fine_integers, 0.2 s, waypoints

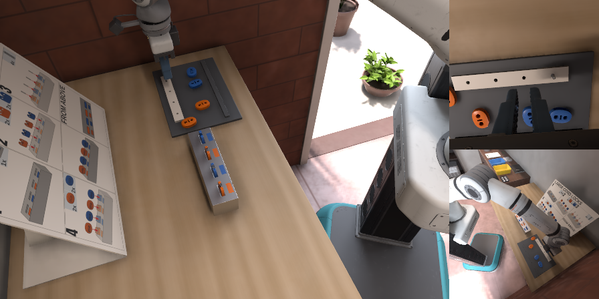R -120 -677 79, 0 0 -100, -85 -53 -1, 14. Base. Camera 542 -318 664, -60 -20 -78, -26 97 -5
-11989,-67663,7906,-27452,15154,-33,1362,0,0,0

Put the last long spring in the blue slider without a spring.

-14744,-69591,5676,-27556,15114,-73,1362,27,-2,-2
